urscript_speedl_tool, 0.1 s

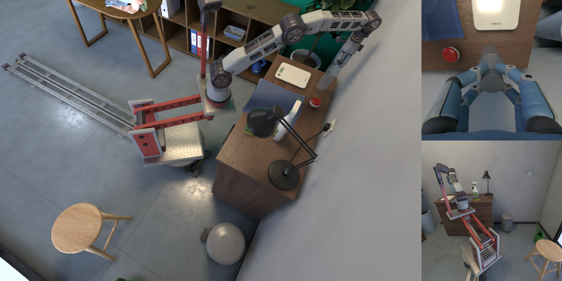R 800 826 991, 0 100 0, 48 0 88, 10, tips 19 -13 146, 18 14 147, -18 12 147, -18 -13 147. Base. Camera 1876, 5 88 48, 100 -5 0

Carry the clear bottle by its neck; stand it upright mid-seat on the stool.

speedl(in_tool([0.141, -0.054, -0.120, 0.03, 0.03, -0.38]), a=5)
rq_move(255)
set_thumb([0.004, 0.019, -0.010])
set_index([0.000, -0.015, -0.010])
set_middle([0.000, -0.015, -0.005])
set_ring([0.000, 0.020, -0.010])
set_base([0.000, 0.000, 0.00])
